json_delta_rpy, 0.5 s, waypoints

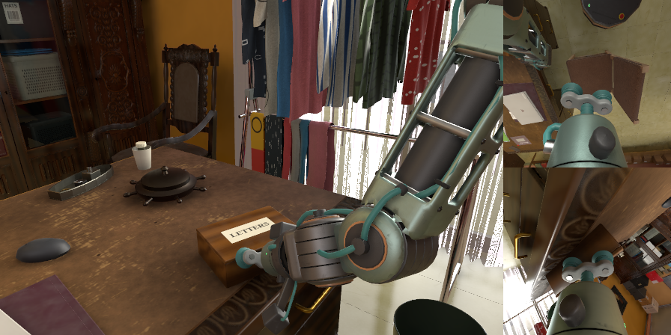R 565 -468 745, 4 -81 -58, 88 -25 40, 40. L 523 -80 1104, 0 0 -100, 0 100 0, 40. Camera 797 -45 1103, -44 -82 -37, -88 48 -3

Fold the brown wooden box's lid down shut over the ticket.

{"right": {"position": {"x": -0.4, "y": 18.4, "z": 7.1}, "rotation": {"roll": 0.7, "pitch": 0.2, "yaw": 0.3}}, "left": {"position": {"x": -0.1, "y": -0.2, "z": 0.0}}}
